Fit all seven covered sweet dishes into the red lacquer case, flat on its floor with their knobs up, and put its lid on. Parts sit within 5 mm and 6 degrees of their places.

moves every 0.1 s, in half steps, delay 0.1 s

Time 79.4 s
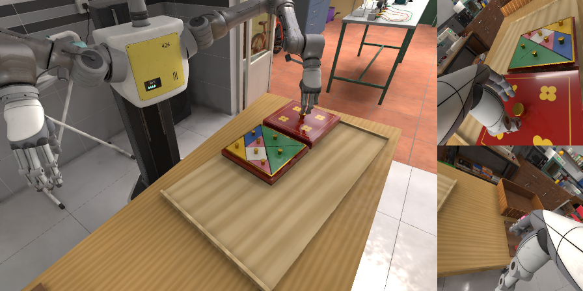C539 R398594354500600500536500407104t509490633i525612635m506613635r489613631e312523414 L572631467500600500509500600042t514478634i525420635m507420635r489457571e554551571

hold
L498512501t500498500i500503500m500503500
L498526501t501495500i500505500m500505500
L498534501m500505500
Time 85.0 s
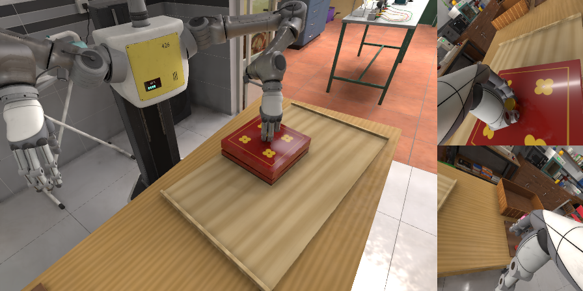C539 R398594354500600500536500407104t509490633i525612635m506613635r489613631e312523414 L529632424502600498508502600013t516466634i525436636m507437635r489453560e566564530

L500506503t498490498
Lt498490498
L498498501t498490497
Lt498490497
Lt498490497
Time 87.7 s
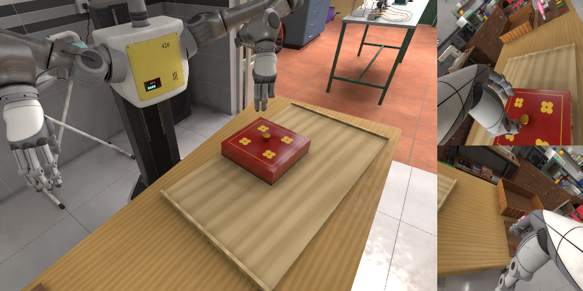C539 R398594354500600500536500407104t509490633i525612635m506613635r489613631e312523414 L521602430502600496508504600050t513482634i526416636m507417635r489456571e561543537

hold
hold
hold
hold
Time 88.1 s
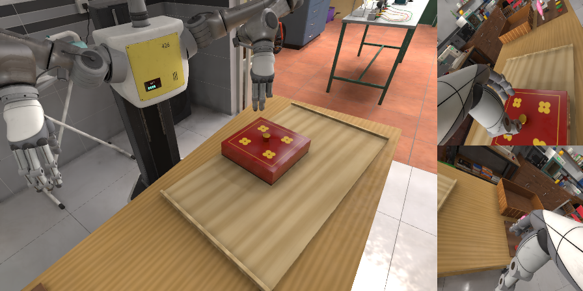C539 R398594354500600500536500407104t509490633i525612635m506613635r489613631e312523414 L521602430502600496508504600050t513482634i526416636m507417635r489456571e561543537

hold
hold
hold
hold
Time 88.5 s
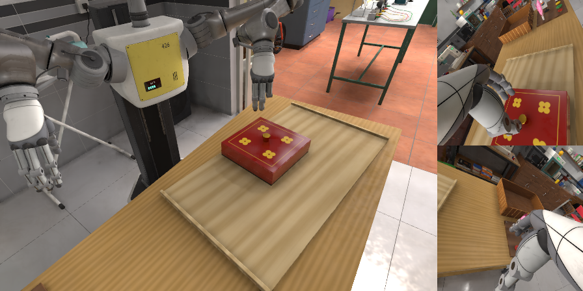C539 R398594354500600500536500407104t509490633i525612635m506613635r489613631e312523414 L521602430502600496508504600050t513482634i526416636m507417635r489456571e561543537

hold
hold
hold
hold
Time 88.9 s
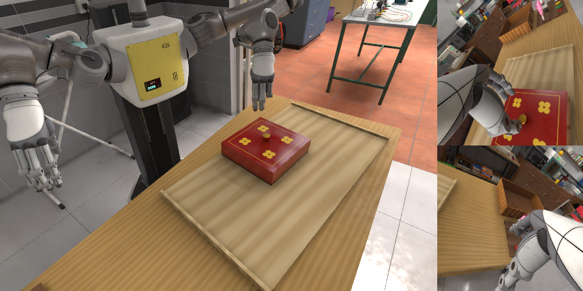C539 R398594354500600500536500407104t509490633i525612635m506613635r489613631e312523414 L521602430502600496508503600050t513482634i526416636m507417635r489456571e561543537

done
